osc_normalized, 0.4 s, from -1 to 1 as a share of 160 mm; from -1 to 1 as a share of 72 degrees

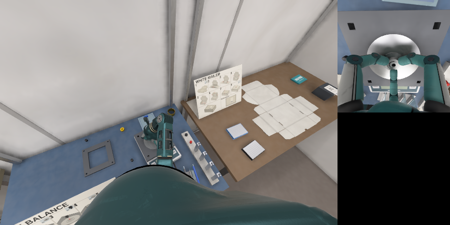R 464 -39 65, 2 2 -100, -29 -96 -2, 24, tips 0 -21 136, 17 10 136, -17 10 135. Base. Camera 100 -22 839, 56 -18 -81, -30 -95 0

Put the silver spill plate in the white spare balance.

[0.003, 0.000, -0.008, 0.000, 0.000, 0.000, 0.62, 0.000, -0.085, 0.047, 0.112, 0.062, 0.072, -0.108, 0.051, 0.063, 0.000, 0.000, 0.000]
